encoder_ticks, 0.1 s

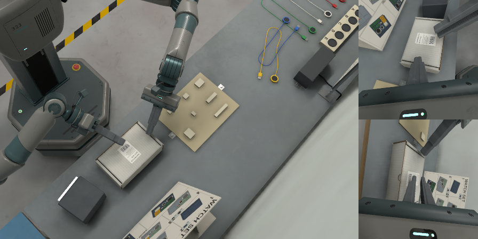R joints 59 33 -59 134 -154 86 -22, 632 -59 100, 79 34 -51, 55 1 84, 13. L joints 84 39 -78 101 -87 57 -10, 675 48 86, 23 -62 -75, -94 -35 0, 0. Torso joints 609. Base. Camera 1005 -297 1395, -20 32 -93, 72 69 8
2718,2428,1382,3575,301,3030,1798,13,2998,2494,1155,3199,1057,2695,1932,0,609,0,0,2048

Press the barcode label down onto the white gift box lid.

2731,2429,1393,3578,326,3039,1800,50,3006,2495,1159,3200,1064,2702,1935,40,610,0,0,2048
